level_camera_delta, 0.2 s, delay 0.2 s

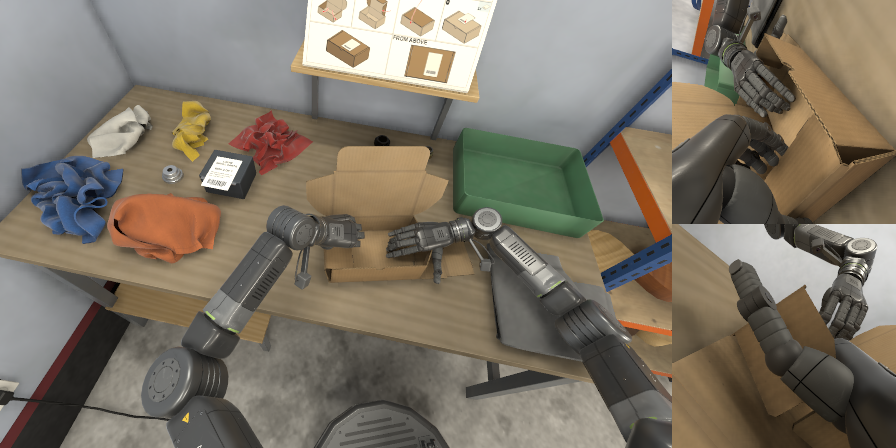R 235 744 410, -55 83 11, -81 -49 -33, 22, tips 112 63 31, 22 106 124, 2 95 127, -13 87 121, -32 102 104. L 47 671 394, -2 90 44, -100 1 -7, 64, tips 15 -5 125, 22 -85 126, 4 -83 126, -13 -80 122, -27 -83 110. Base. Camera 734, 5 83 55, 100 -6 0

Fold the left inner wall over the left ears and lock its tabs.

R499512498499500500505t501495511i501501499m505501497r500500500l500501499 L498501501500499498480t502463494i499518498m500510498r500501500l500501500
